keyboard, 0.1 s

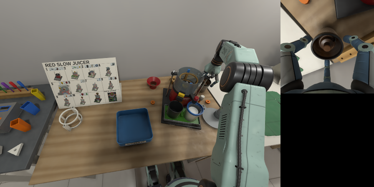R 467 558 570, 0 100 0, -57 0 82, 94, tips 0 -55 147, 48 27 147, -48 27 147. Base. Head -8 51. Camera 644, 0 78 63, 100 0 0

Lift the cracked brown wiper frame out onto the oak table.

> z3
